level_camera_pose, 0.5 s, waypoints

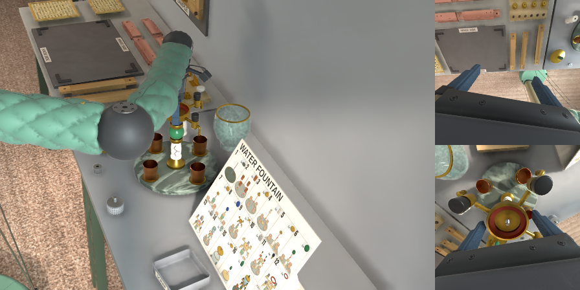R -70 966 1506, 0 100 0, -2 0 -100, 98. L -347 708 2036, 0 100 0, 11 0 -99, 110. Base. Camera 1185, 3 58 81, 100 -5 0
R483742627500600500498500400098 L413677759500600500511500401110 B500500500

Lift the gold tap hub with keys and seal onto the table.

R483742627500600500498500400070 B500501500
